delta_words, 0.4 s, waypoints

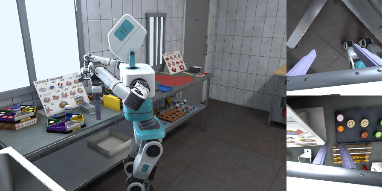R -499 615 2110, 0 100 -1, 79 1 61, 38. L -251 520 1227, 0 100 0, -16 0 99, 128. Base. Camera 1626, 0 32 95, 100 0 0

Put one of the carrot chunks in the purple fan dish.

R left 6 down 69 away 47 ccw 2 L right 0 tipaway 0 B500500500
